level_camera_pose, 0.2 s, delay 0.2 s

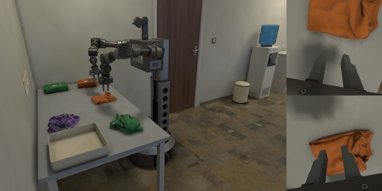R -458 532 1779, 12 97 -23, 88 0 47, 26. L -332 531 1542, -13 97 23, 88 0 48, 27. Base. Camera 1454, -1 36 93, 100 2 0
R385633695512597477588500547026 L417633635487597523588500548027 B500500500

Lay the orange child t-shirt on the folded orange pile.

R381646680512599493588493548040 L404645637488592536588493546041
